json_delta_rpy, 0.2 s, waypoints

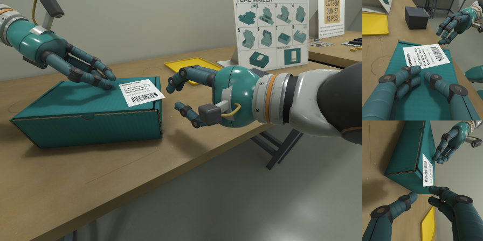R 435 5 92, 60 72 -34, 30 19 94, 20, tips 0 -18 145, 12 19 147, -12 18 146. L 481 169 107, 2 -79 -61, -98 -14 14, 4, tips 0 11 146, 12 -11 147, -12 -10 146. Base. Head 0 40. Camera 193 0 235, 77 0 -64, 0 -100 0

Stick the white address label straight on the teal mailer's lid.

{"right": {"position": {"x": 1.9, "y": 2.9, "z": -6.7}, "rotation": {"roll": 0.6, "pitch": -0.3, "yaw": 0.0}, "grip": 0.17, "thumb": {"thumb_x": 0.0, "thumb_y": -0.6, "thumb_z": 0.2}, "index": {"index_x": 0.0, "index_y": 0.2, "index_z": 0.2}, "middle": {"middle_x": 0.0, "middle_y": 1.7, "middle_z": 0.5}}, "left": {"position": {"x": -1.8, "y": 0.0, "z": -16.7}, "rotation": {"roll": 0.2, "pitch": 0.2, "yaw": -0.1}, "grip": 0.00, "thumb": {"thumb_x": 0.0, "thumb_y": -5.0, "thumb_z": 0.0}, "index": {"index_x": 0.0, "index_y": 5.5, "index_z": 0.0}, "middle": {"middle_x": 0.0, "middle_y": 4.7, "middle_z": 0.4}}, "base": {"forward": 0.0, "left": -0.1, "turn_left": 0.0}, "head": {"pan": -0.1, "tilt": 0.0}}
